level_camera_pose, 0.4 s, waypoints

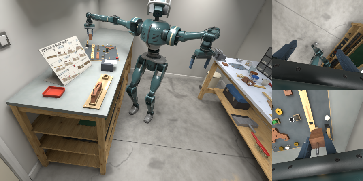R -486 520 1751, -1 100 -1, -98 -1 -21, 33. L 494 422 943, 1 100 1, -98 1 -20, 110. Base. Camera 690, 6 58 81, 99 -10 0
R378630688499600499402499479033 L623605486501600501402501480110 B500500500

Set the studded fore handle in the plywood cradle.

R394630652500600499411499453022
